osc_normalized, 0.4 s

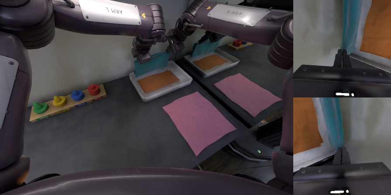R 757 -130 150, 53 20 -82, 73 39 56, 2. L 665 43 150, 53 20 -82, -73 -38 -57, 2. Base. Head 0 52. Camera 133 -1 493, 61 0 -79, 0 -100 0

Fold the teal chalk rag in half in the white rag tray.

[-0.094, -0.057, -0.127, 0.001, 0.016, 0.001, 1.00, -0.094, -0.056, -0.122, -0.012, 0.016, 0.001, 0.99, 0.000, 0.000, 0.000, 0.000, 0.000]
